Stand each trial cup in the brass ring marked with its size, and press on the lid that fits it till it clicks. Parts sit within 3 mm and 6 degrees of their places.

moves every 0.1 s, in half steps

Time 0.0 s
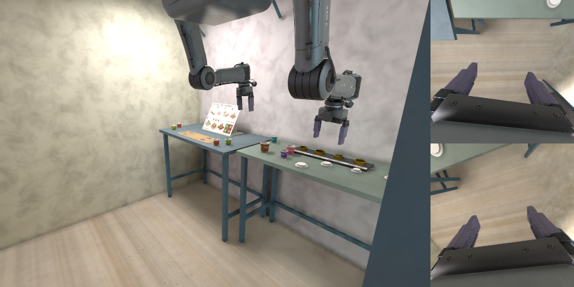C516 R615560468502600509556506418094e560499396 L544542568509600500548496412094e486497499

hold
B500500502
B500502508
B500504515
B500506523
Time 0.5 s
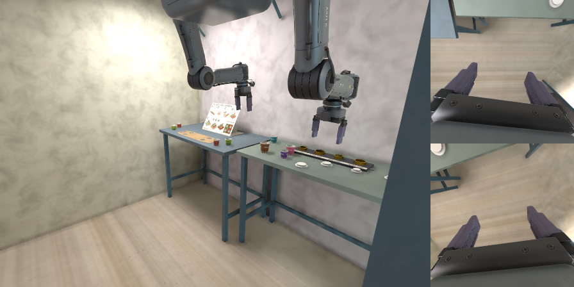C516 R614560471502600509558506419094e560499398 L540542569509600500550496414094e483497499

B500508531
B500511539
B501513545
B502516551
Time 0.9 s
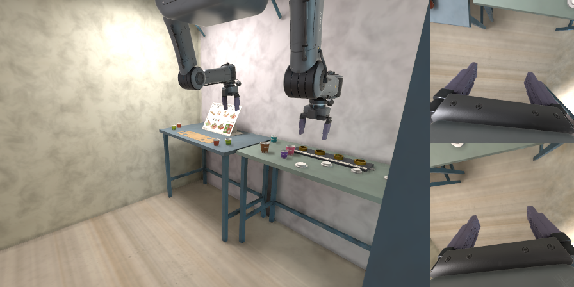C516 R605560488501600509567506426094e560499409 L521542577509600501560496420094e472497500

B503519557
B504522563
B506525568
B508528572
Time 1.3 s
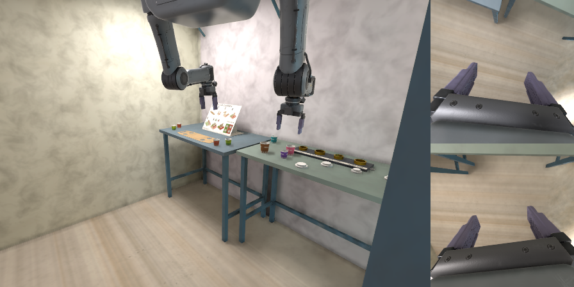C516 R586560514499600509580506440094e556499429 L486542586509600503574495432094e453497502

B510531575
B513534578
B517535580
B520536581
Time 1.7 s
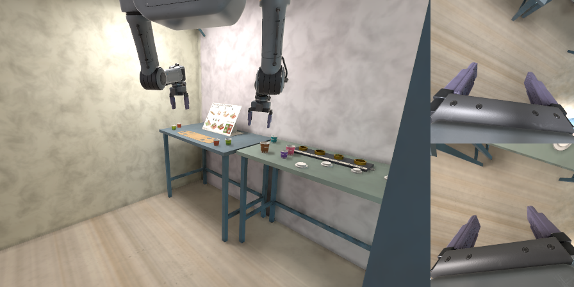C516 R554560547497600508592506461094e546499456 L441542593508600505587495452094e428497503

B523537582
B527537583
B530535582
B532534580
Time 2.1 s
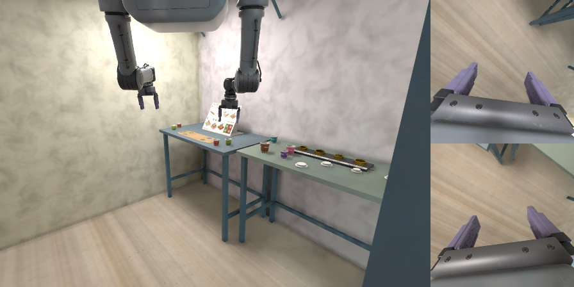C516 R515560578495600507599506485094e530499488 L393542594506600507597495475094e404497504

B533532577
B534529574
B535525572
B534522567
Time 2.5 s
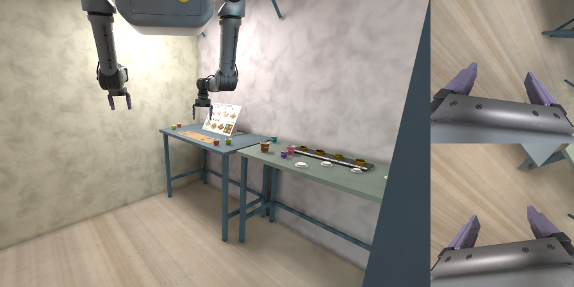C516 R474560600493600506599506508094e510499517 L353542588505600508600495498094e383497503

B533519562
B531516556
B529513550
B525511544
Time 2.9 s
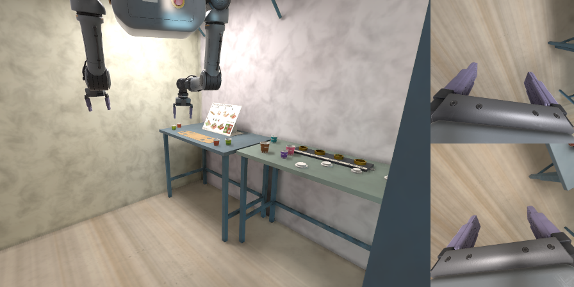C516 R443560614492600505597506525094e492499538 L325542581503600509599495516094e370497502

B521509537
B517507530
B513506523
B508504515
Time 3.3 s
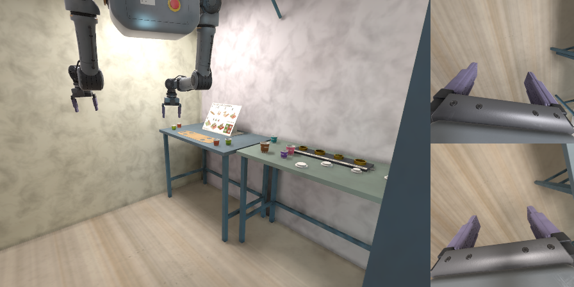C516 R425560619492600504594506535094e481499548 L311542575502600509597495525094e363497501

B504502507
hold
hold
hold
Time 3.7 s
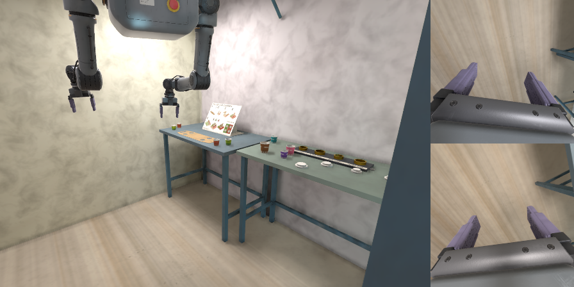C516 R423560620492600504593506536094e480499549 L309542574502600509596495526094e362497501

hold
hold
R501500501
R501498507501500499500
R502494517504502499500
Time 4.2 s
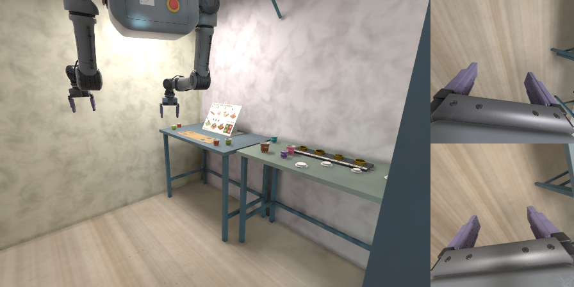C516 R423560621492600505593506536094e480499550 L309542574502600509596496526094e362497501

R505488526509502497500
R507484534510502496500
R508482544512504495500
R511478553516506494500
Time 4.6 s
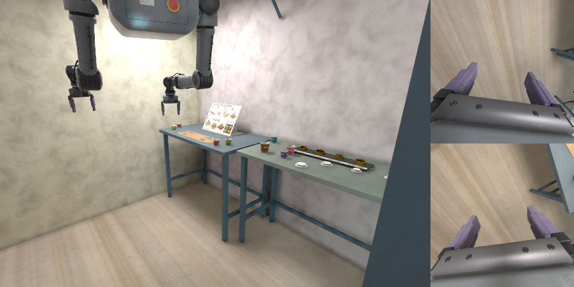C516 R424556629496599513594499533094e483498555 L309542574502600509596496526094e362497501

R516474559519506494500e532486555
R522470567520506492500
R528468575522508491500
R534466578524510491500e542470562
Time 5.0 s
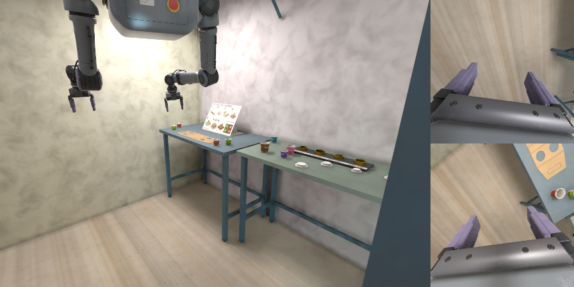C516 R430550644503596529596488527094e490495567 L309542574502600509596496526094e362497501

R544462582526510490500e548462567
R555458588527512491500e553456568
R566456589527514491500e554450567
R580454592529516490500e558442566
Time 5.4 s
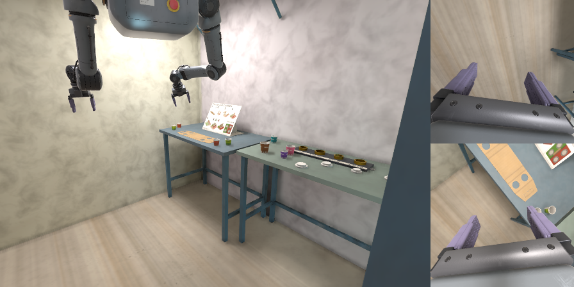C516 R443540664514587547596477514094e502485582 L309542574502600509596496526094e362497501

R593450594530518488500e561436560
R608446593530520488500e566430553
R625440591530522491500e569422548
R644436587530524491500e574416541
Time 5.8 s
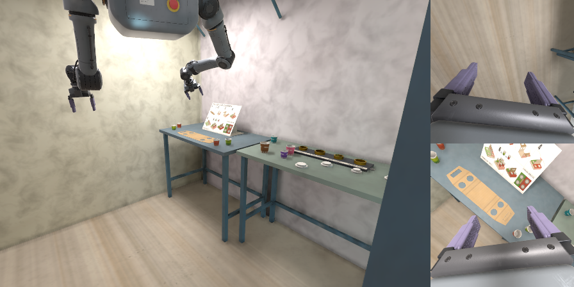C516 R468528684530572562595468492094e516470594 L309542574502600509596496526094e362497501

R660432581530526491500e574414530
R674426570530528494500e576412517
R687420561530530494500e578410507
R702406558527528491500e571408500
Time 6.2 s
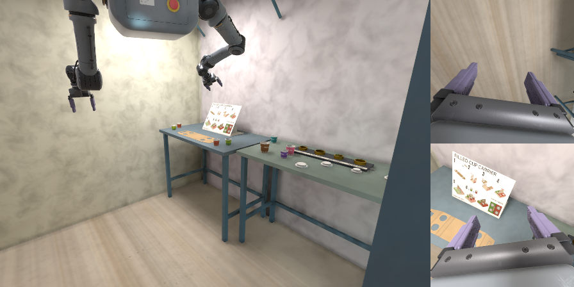C516 R508511699548555568588468465094e532450599 L309542574502600509596495526094e362497501

R702390556520524489500e562410494
R692384545513520491500e553414489
R673394530507516496500e549426482
R658410514503510503500e548436472
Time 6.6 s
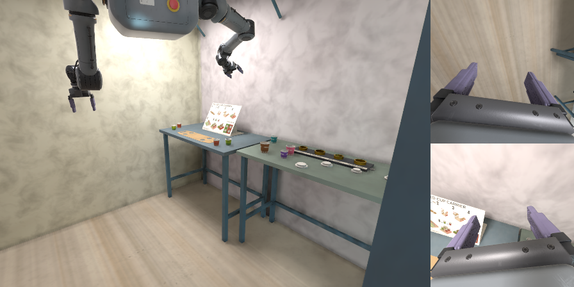C516 R549487707559547566580468450094e545432596 L309542574502600509596495526094e363497501

R650422500503508509500e548444464
R646434487502510511500e545454461
R641448473501510513500e543460458
R632462462502510514500e539470453
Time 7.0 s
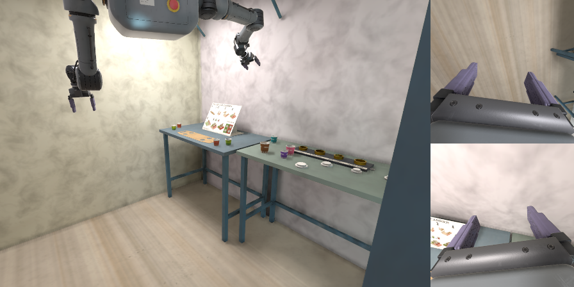C516 R581474703559551562579476444094e555421587 L309542574502600509596495526094e362497501

R623472454502510514500e537480452
R611484449502510517500
R597494446501510518500
R586502445499508517500
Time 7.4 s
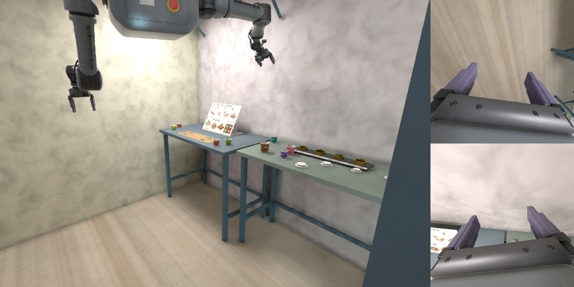C516 R604471692557558558577487438094e562417577 L309542574502600509596495526094e362497501

R571510447501508516500e523500460
R560514453502508514500e520508463
R548516458502506514500e515510467
R537514463501504513500e511506474
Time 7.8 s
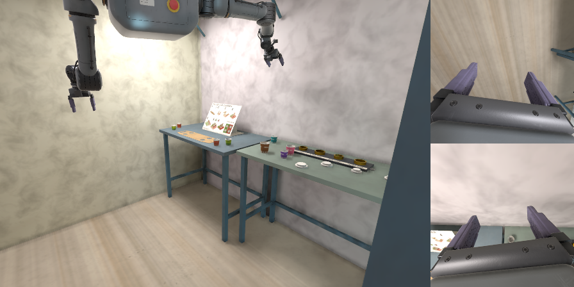C516 R616474681553563557575497434094e567418569 L309542574502600509596496526094e362497501

R528514471501504510500e509504481
R519512479500502506500e505504487
R510506488500502503500e503504492
R504502496
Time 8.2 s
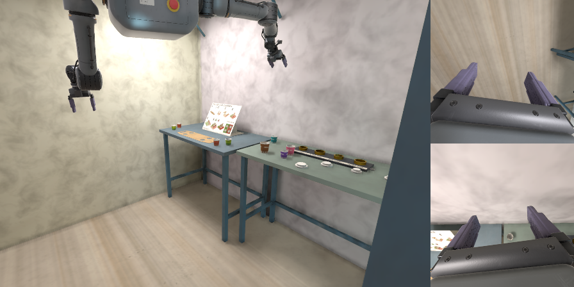C516 R620476677551565556574500433094e568419566 L309542574502600509596496526094e362497501

hold
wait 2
R500500500 L500502500
R500506500e500508500 L500508500e500508500
R500514500e500516500 L500514500e500516500
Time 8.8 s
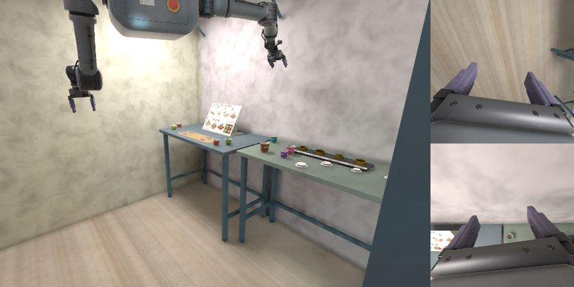C516 R620477677551565556574500432094e568420566 L309543574502600509596496526094e363497501

R499520499e500522500 L500520500e499522499
R500526500e500526500 L500526500e499528499
R500534500e500534500 L500532500e499534499
R500538500e500538500 L500538500e500538500
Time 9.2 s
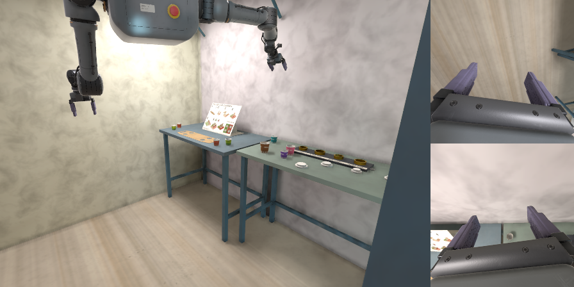C516 R620483677551565556574500432094e568426566 L309549574502600509596496526094e363504501

R500542500e500540500 L500542500e501540501
R500550500e499540501 L500550500e504542502
R500550500e499542501 L500550500e504542502
R500544500e500542500 L500544500e501540501
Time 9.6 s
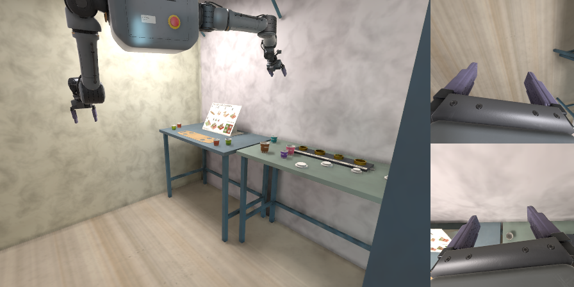C516 R620493677551565556574500432094e568435566 L309559574502600509596496526094e363513501

R500540500e500540500 L500540500e500540500
R500538500e500540500 L500538500e499540499
R499538501e500540500 L500538500e500540500
R500540500e500540500 L500540500e500540500
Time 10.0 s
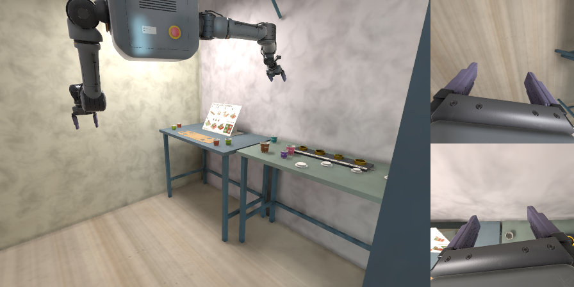C516 R620502677551565556574500432094e568444566 L309568574502600509596496526094e363521501

R500542500e500540500 L500542500e500540500
R500540500e500540500 L500540500e500540500
R500538500e500540500 L500536500e499540499
R500540500e500540500 L500540500e500540500
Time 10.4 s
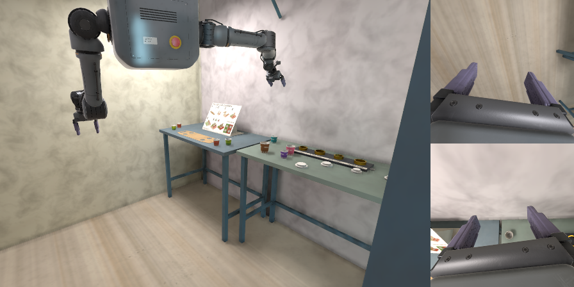C516 R620511677551565556574500432094e568452566 L309577574502600509596496526094e363530501

R500540500e500540500 L500542500e500540500
R500538500e500540500 L500540500e500540500
R500538500e500540500 L500536500e499540499
R500542500e500540500 L500540500e500540500
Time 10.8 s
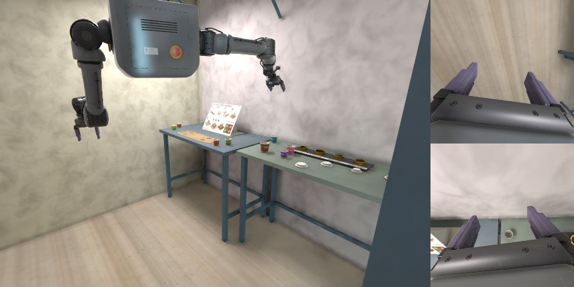C516 R620520677551565556574500432094e568461566 L309586574502600509596496526094e363539501

R500542500e500540500 L500542500e500540500
R500540500e500540500 L500540500e500540500
R500538500e500540500 L500540500e500540500
R500538500e500540500 L500540500e500540500
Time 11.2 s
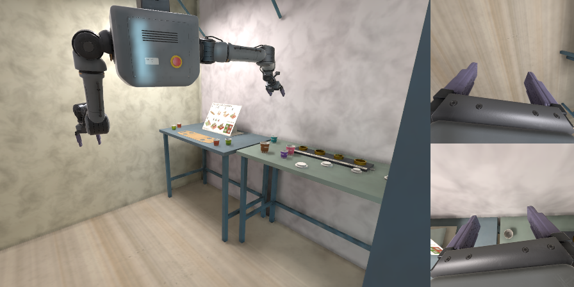C516 R620529677551565556574500432094e568470566 L309595574502600509596496526094e363548501

R500538500e500540500 L500538500e500540500
R500538500e500540500 L500538500e500540500
R500542500e500540500 L500542500e500540500
R500542500e500540500 L500542500e500540500
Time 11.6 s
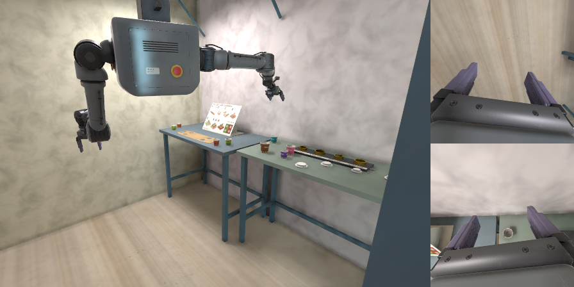C516 R620537677551565556574500432094e568479566 L309604574502600509596496526094e363557501

R500540500e500540500 L500538500e500540500
R500540500e500540500 L500538500e500540500
R500538500e500540500 L500540500e500540500
R500540500e500540500 L500540500e500540500
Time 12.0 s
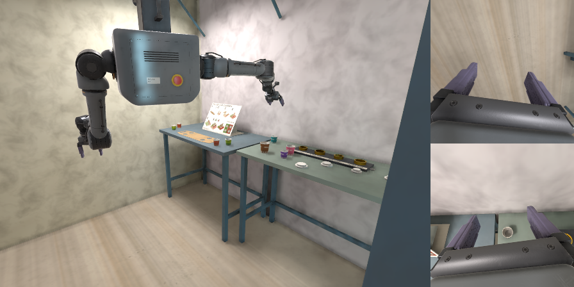C516 R620546677551565556574500432094e568488566 L309612574502600509596496526094e363566501

R500540500e500540500 L500540500e500540500
R500540500e500540500 L500540500e500540500
R500538500e500540500 L500540500e500540500
R500538500e500540500 L500538500e500540500
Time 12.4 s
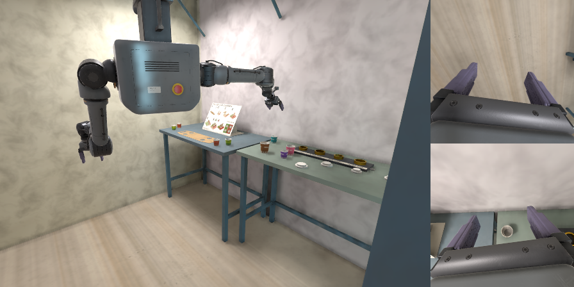C516 R620555677551565556574500432094e568497566 L309621574502600509596496526094e363574501

R500540500e500540500 L500540500e500540500
R500540500e500540500 L500540500e500540500
R500540500e500540500 L500540500e500540500
R500540500e500540500 L500538500e500540500
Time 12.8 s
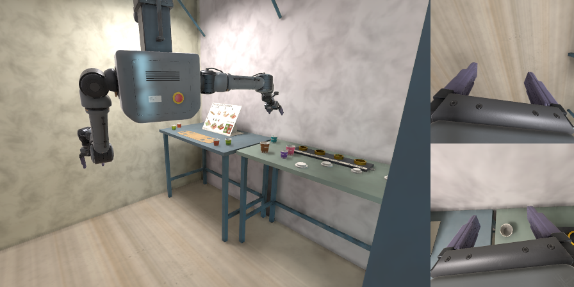C516 R620564677551565556574500432094e568505566 L309630574502600509596496526094e363583501

R500540500e500540500 L500538500e500540500
R500538500e500540500 L500538500e499540499
R500534500e501540499 L500536500e499540499
R500530500e500540497 L500530500e496540498
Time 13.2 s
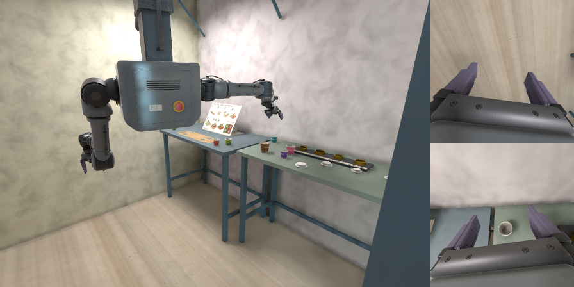C516 R620572677551565556574500432094e568514566 L309638574502600509596496526094e363592501

R500522500e501532499 L500524500e496532498
R500516500e500520500 L500516500e497520500
R500510500e500508500 L500508500e500508500
hold
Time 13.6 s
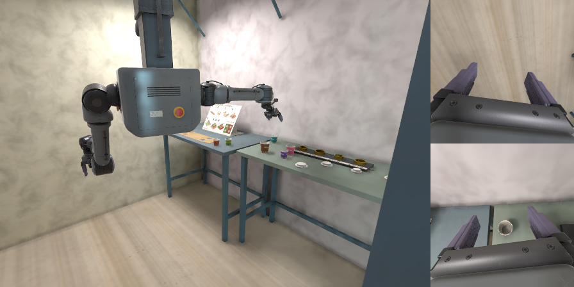C516 R620576677551565556574500433094e568519566 L309642574502600509596496526094e362597501

hold
hold
R500508500e500508500 L500508500e500508500
R500522500e500522500 L500524500e500522500
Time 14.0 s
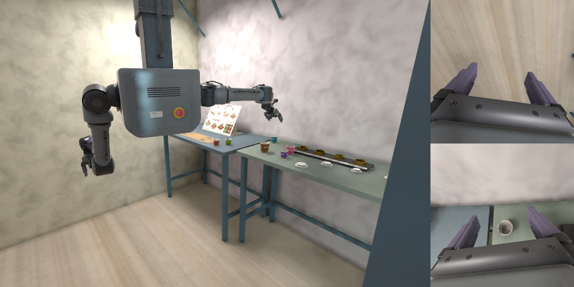C516 R620577677551565556574500432094e568520566 L309643574502600509596496526094e362598501

R500538500e500536500 L500538500e501536501
R500548500e500542500 L500548500e504542502
R500552500e499542501 L500552500e504542502
R500546500e500540500 L500546500e501542501
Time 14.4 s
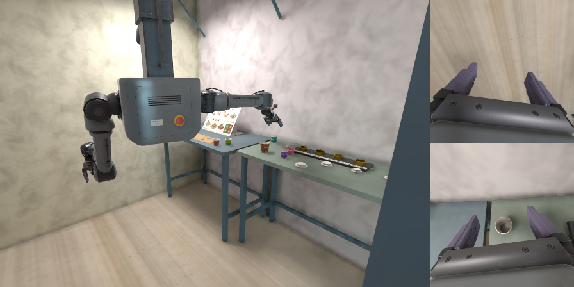C516 R620588677551565556574500432094e568528566 L309654574502600509596496526094e363606501

R499534501e501540499 L500536500e497542500
R499520501e500534497 L500520500e494534497
R500508500
hold
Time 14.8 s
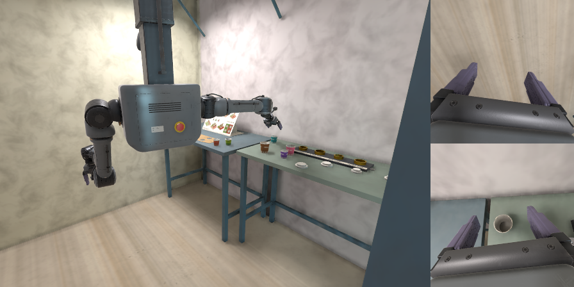C516 R620591677551565556574500433094e568535566 L309657574502600509596496526094e362613501

hold
hold
hold
R497514500500500500476
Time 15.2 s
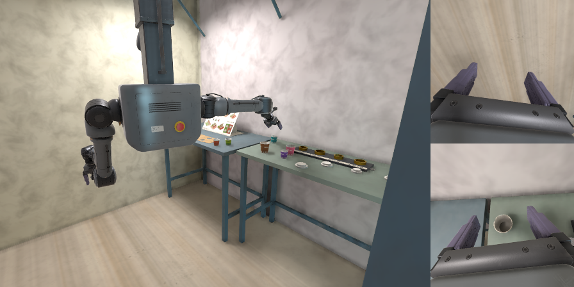C516 R620592677551565556574500432094e568535566 L309657574502600509596496526094e362613501

R494528500
R490544498500498503500
R487554498500496503500
R493546498
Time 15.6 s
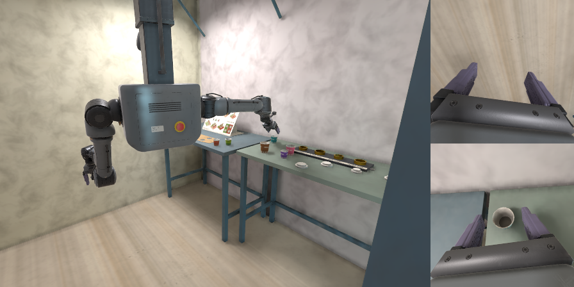C516 R618601677550566556575500434070e567535567 L309657574502600509596496526094e362613501

R496530498
R500514500
hold
hold
hold
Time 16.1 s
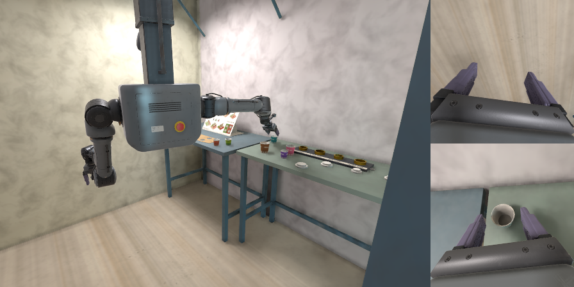C516 R618604677550566557575500434070e567535568 L309657574502600509596496526094e362613501

R504512507500500500497
R509526513500500500496
R514534517
R515536519500500500497
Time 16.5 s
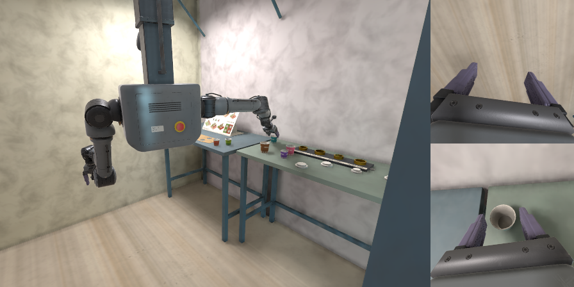C516 R620609680550566556575501434066e564535573 L309657574502600509596496526094e362613501

R511528515
R507516507500500500497
R504508502
R503502500500500500497
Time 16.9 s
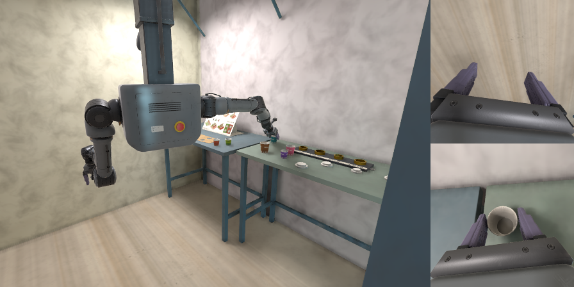C516 R622613682550566556575501434060e561536578 L309657574502600509596496526094e362613501

hold
R499500501500500500497
hold
R500500500500500500497
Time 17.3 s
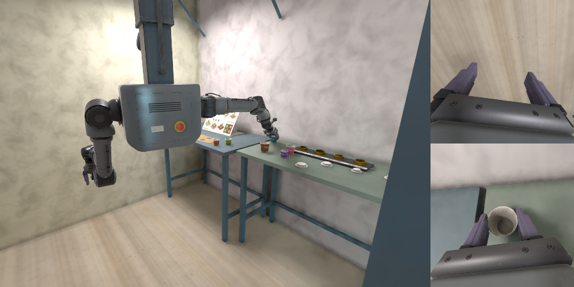C516 R622613682549566556575501434054e561536579 L309657574502600509596496526094e362613501

hold
R500500500500500500497
hold
hold
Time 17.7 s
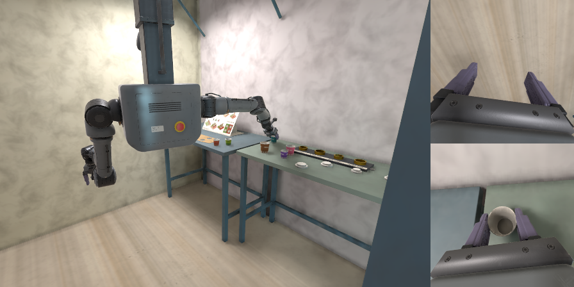C516 R622613682549566556575501434050e561536579 L309657574502600509596496526094e362613501

R500500500500500500497
hold
hold
R500500500500500500497
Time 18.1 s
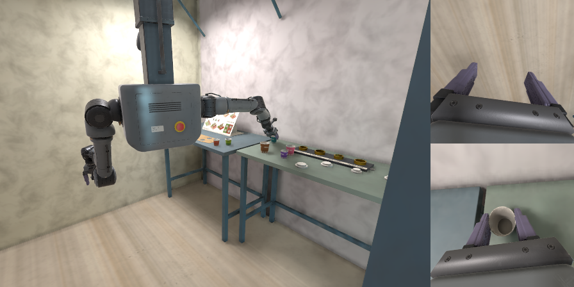C516 R622613682549566557575501434047e561536579 L309657574502600509596496526094e362613501

R500498500
R500484500
R497468494500500500497
R487456474
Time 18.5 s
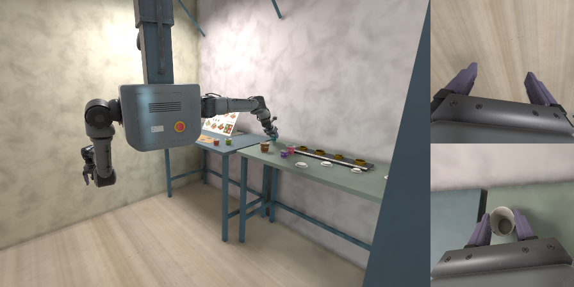C516 R621609682549566556575501434044e563535576 L309657574502600509596496526094e362613501

R473450451500502500500
R463458434500504500497e542508401
R459468429500502500496e533514404
R465482445500502500508
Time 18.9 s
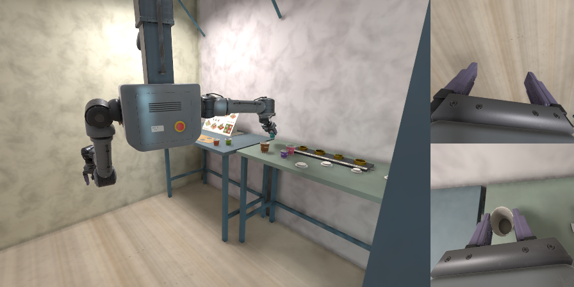C516 R614600669551566556574501432041e571537556 L309657574502600509596495526094e363612501

R480492467499502501508
R492498486
R499498496500500500508
hold
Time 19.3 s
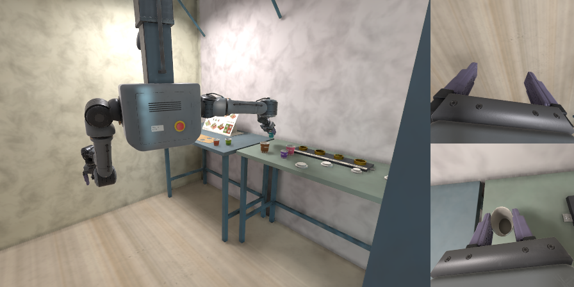C516 R611599664551566555573501432040e572537551 L309657574502600509596495526094e363612501

hold
hold
hold
B497499500
R500500500500500500508 B488497500
